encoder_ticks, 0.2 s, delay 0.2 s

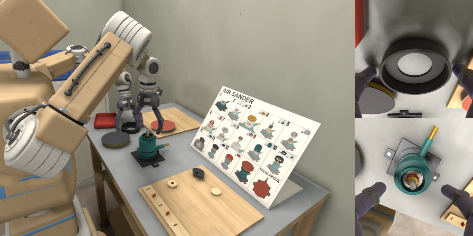R joints 140 -9 -123 84 -53 49 -109, 393 -37 134, 0 0 -100, 42 -91 0, 76, tips 0 -47 146, 0 46 146. L joints 109 42 -106 99 -64 20 -30, 426 219 20, 0 -34 -94, 100 -1 0, 106, tips 0 62 146, 0 -61 147. Torso joints 369. Base. Camera 39 -721 524, 53 74 -41, 83 -56 5
3640,1949,648,3007,1450,2603,808,76,0,-47,146,0,46,146,3283,2523,836,3170,1317,2277,1709,106,0,62,146,0,-61,147,369,0,0,2048

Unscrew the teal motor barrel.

3560,1972,757,2980,1287,2525,1346,77,0,-46,146,0,46,146,3395,2509,860,3186,1255,2366,1758,106,0,62,146,0,-61,147,368,0,0,2048
